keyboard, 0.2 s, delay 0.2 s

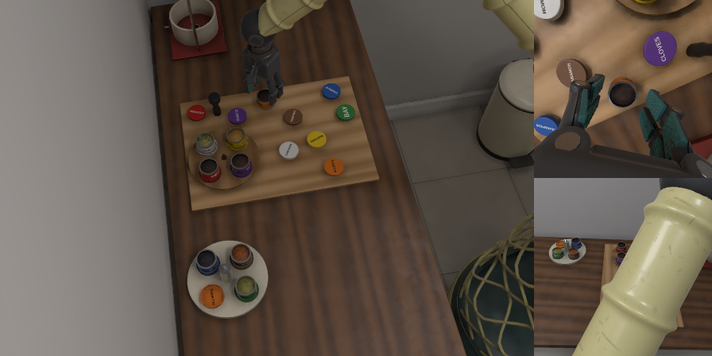R -71 1267 999, 0 100 0, -82 0 58, 64. Base. Camera 1341, -4 87 50, 100 5 0

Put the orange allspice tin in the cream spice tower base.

> f10 w1
